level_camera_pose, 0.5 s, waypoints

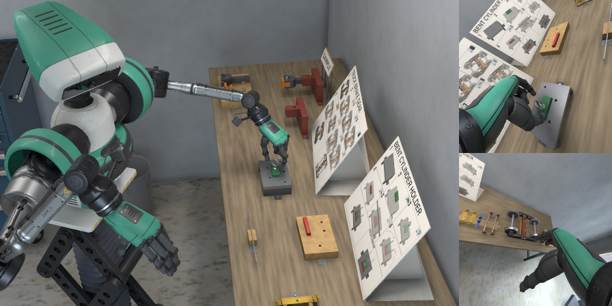R -205 937 1005, 0 100 0, 94 0 -34, 96, tips 15 -12 123, 21 106 124, 4 106 125, -13 107 122, -28 104 102. L 92 1333 1874, 0 100 1, -78 0 62, 28, tips 16 -18 123, 14 -79 123, 7 -44 69, -10 -40 61, -22 -40 56. Base. Camera 1425, -3 57 82, 100 4 0
R449734501500600500594500466096t500500500i500500500m500500500r500500500l500500500 L523833719500600501422500562028t500500500i500500500m500500500r500500500l500500500 B500500500

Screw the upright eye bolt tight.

L524833719501600500407500463022t499497501i501504503m500501505r500501504l500501504
